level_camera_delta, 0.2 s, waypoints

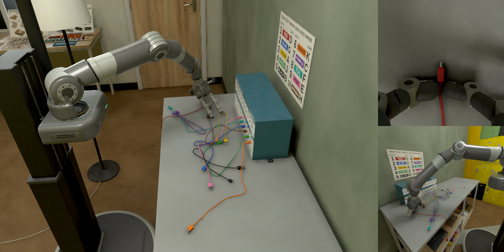R 57 887 1525, 25 97 7, 43 -4 -90, 3, tips 0 -15 158, 30 125 157, 0 12 160, -30 124 157. Base. Camera 893, -3 55 83, 100 5 0

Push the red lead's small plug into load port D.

R500500500500500500497t500504500i500500500m500495500r500500500 B500500500
